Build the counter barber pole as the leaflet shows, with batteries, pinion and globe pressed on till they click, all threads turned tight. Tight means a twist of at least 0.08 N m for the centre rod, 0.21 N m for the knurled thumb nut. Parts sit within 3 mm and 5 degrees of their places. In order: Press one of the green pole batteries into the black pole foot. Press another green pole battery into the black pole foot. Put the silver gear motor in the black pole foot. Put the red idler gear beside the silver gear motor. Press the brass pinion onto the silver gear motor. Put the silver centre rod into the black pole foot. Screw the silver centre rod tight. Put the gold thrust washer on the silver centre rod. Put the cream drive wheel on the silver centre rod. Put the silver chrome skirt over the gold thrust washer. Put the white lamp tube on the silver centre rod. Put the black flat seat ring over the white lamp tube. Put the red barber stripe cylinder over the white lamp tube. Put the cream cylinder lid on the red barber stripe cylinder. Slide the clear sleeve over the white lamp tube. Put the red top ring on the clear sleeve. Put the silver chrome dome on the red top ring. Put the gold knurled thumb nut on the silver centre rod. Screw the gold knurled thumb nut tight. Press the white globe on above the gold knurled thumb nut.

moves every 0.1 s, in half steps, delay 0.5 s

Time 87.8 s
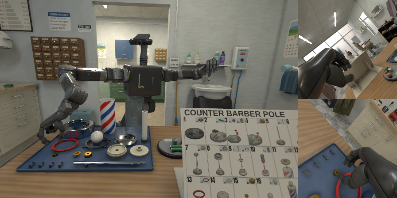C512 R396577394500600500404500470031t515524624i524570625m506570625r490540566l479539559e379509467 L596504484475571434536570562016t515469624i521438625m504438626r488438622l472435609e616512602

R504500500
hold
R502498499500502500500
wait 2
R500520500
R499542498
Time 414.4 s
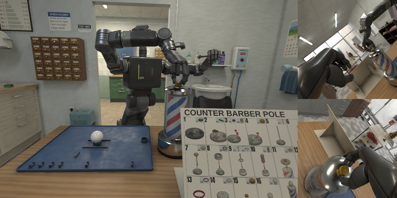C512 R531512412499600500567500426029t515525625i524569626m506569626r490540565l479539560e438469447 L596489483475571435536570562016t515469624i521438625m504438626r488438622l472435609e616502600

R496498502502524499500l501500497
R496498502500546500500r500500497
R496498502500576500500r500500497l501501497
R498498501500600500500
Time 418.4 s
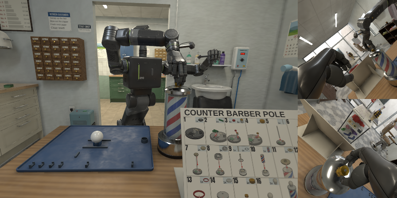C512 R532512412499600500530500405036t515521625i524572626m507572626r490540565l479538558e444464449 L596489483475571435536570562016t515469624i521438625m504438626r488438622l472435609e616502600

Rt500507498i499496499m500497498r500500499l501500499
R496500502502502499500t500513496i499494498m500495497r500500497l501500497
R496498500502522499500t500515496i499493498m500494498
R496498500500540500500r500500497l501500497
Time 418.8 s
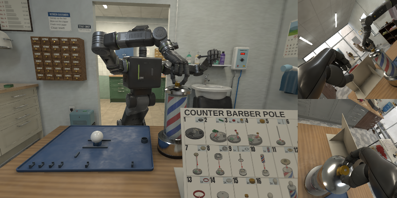C512 R532512412499600500579500439025t515527625i524566626m506566626r490540566l478539560e436471446 L596489483475571435536570562016t515469624i521438625m504438626r488438622l472435609e616502600

R498498501500570500500t501514496i499493498m499493498r500500497l501501497
R498498501500596500500
R497498499500614500500r500500497l500500498
R497498499498622501500r500501497l500500498
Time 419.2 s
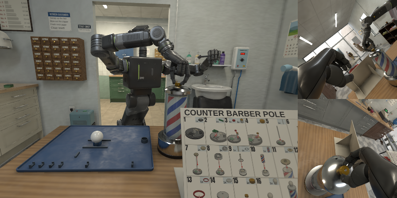C512 R532512412499600500582500442023t515528624i524566625m507566625r490540564l479539558e436472446 L596489483475571435536570562016t515469624i521438625m504438626r488438622l472435609e616502600

R497498499498624501500
R497498499498624501500
R496498500500626500500m500494498r500501498l500501499
R496498500500620500500
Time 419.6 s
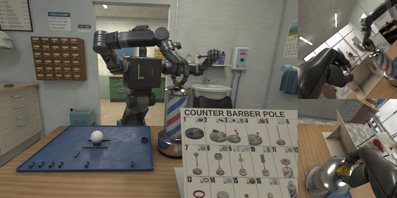C512 R532512412500600501537501407022t514528624i524565625m506565625r490540560l479540554e444465449 L596489484475571435536570562016t515469624i521438625m504438626r488438622l472435609e616502600

R496498500501600502500
R496498502501572502500t503515496r500501499l500501499
R494498501500552500500
R494498501500546500500
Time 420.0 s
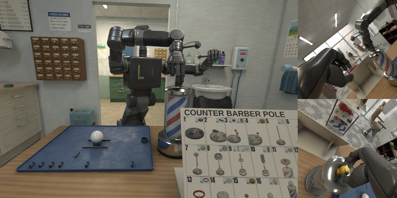C512 R532512412500600500459500409022t514528624i524565625m506565625r490541558l479540553e464463455 L596489484475571435536570562016t515469624i521438625m504438626r488438622l472435609e616502600

R494500501501546502500e573526546
R496498502500536500500
R498496501497520499500
hold
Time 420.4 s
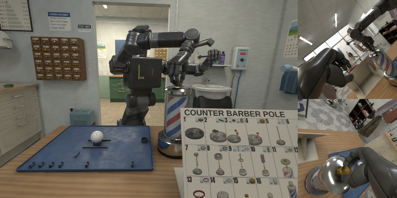C512 R532512412500600500418500443022t514528624i524565625m506565625r490542556l478541551e481468460 L596489483475571435536570562016t515469624i521438625m504438626r488438622l472435609e616502599

hold
hold
R496498500500494500500t502511498i499495499m500496499
R494498501500488500500t500504499i500498499m500499499
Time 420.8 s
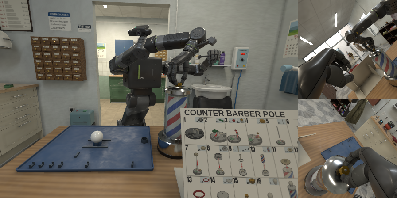C512 R532512412500600500407500463022t515528624i524565625m506565625r490542556l478542551e490472466 L596489484475571435536570562016t515469624i521438625m504438626r488438622l472435609e616502600

R494498501502474499500t500499500i500501500m500501500
R494498501502460499500t500499500e449470470
R496496500500436500500t500499500i500502500m500502500e424468461
R496496502500414500500t499499500i500503500m500503500
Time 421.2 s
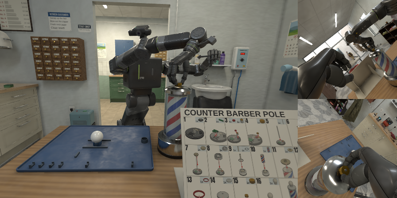C512 R532512412500600500407500463022t515528624i524565625m506565625r490542556l478542551e491472466 L596489484475571435536570562016t515469624i521438625m504438626r488438622l472435609e616502600

R496496502500400500500t499496499i500505500m500505500r500499501l500499501
R497496504502396499500m500505500r500499504l500499504e395478462
R497498504502398499500t500497500i500503500l500499503
R498498501501396497500t500499500r500499507l501499506
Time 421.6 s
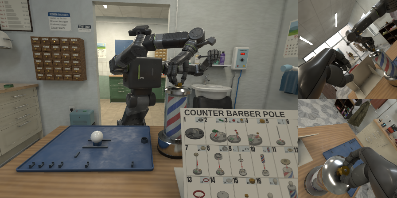C512 R531512412500600501419500441026t515525625i524566625m506566625r490542556l478542551e481466461 L596489483475571435536570562016t515469624i521438625m504438626r488438622l472435609e616502599

R498498501499398498500
R496498502499398498500t500501500r500499505
R496498502500398500500l500500502
R496498500502398499500t500503500i499498500m500498500
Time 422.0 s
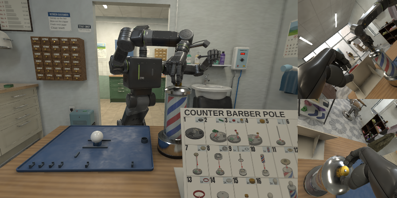C512 R531512412499600501472500404035t514521624i524571625m506572625r490541560l478540554e461462454 L596489484475571434536570562016t515469624i521438625m504438626r488438622l472435609e616502600

R497498499502408499500t500508500i499492500m500492500
R497500499501420497500t501502500i499500500m500499500
R497500499501444497500t501506499i500498499m500498499r500500499l500500499
R497500499499466498500t501510498i500496499m500497499r500500497l500500497
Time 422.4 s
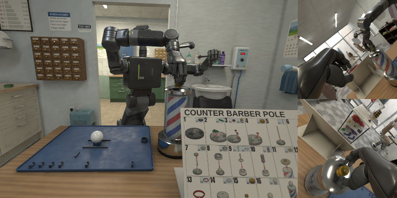C512 R532512413499600500530500405036t515521624i524572625m506572625r490540565l479540558e444465449 L596489483475571435536570562016t515469624i521438625m504438626r488438622l472435609e616502600

R496498500500488500500t501514497i500492499m500493498l501500497
R496498502500504500500r500500497
R498498501502522499500t500512497i499493499m500495499r500500497l501501498
R498498501500540500500t500512497l500500498
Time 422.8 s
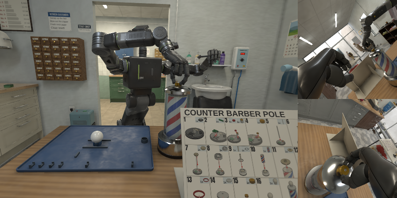C512 R532512412500600500580500440028t515526624i523569625m506569625r490540566l479540559e436472446 L596489483475571435536570562016t515469624i521438625m504438626r488438622l472435609e616502600

R498500501500570500500i499493498m500494498r500500497l500500498e528458515
R497500499500596500500t502513496m500494498r500500497l500500498
R497500499500614500500
R497498499500622500500t503513496r499501498l500501498
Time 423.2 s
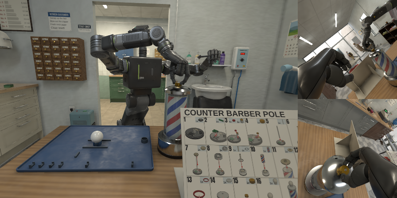C512 R531512412500600500580500440022t515529624i524566625m506566624r491540562l479540556e436473446 L596489484475571435536570562016t515469624i521438625m504438626r488438622l472435609e616502600

R497498499500624500500
R497498499498624501500
R497498499499624503500r500501499l500501499
R496498500501622502500
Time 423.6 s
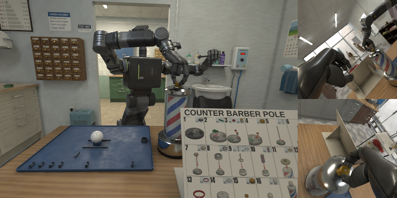C512 R532512413500600500537500407022t514529624i524566625m506566625r491540559l479540553e444465449 L596489484475571435536570562016t515469624i521438625m504438626r488438622l472435609e616502600

R496498500500598500500
R496500500500572500500t503514497r500501499
R496498500500552500500
R494500501500548500500
